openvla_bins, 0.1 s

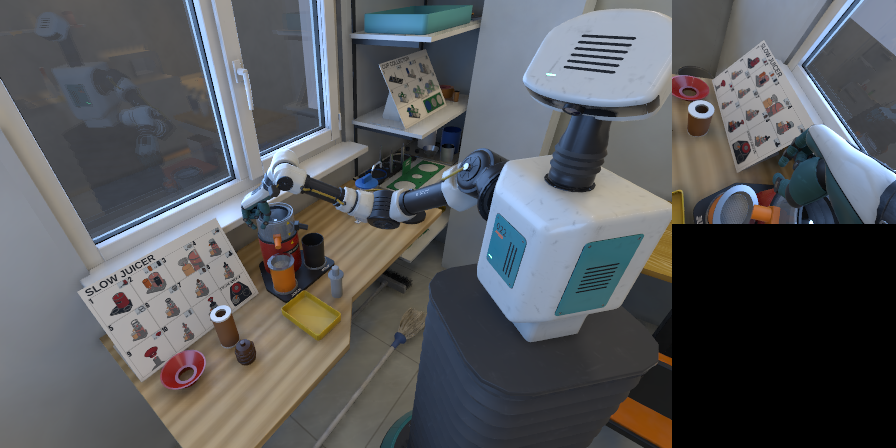R -239 6 1073, 4 82 57, -100 2 3, 2, tips 16 34 122, 16 60 123, 6 43 73, -10 40 65, -22 39 59. Base. Camera 884, -5 -82 -57

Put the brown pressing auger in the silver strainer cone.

125 142 117 128 116 119 40 128 128 128 128 128 128 128 128 128 128 128 128 128 128 128 128 128 128
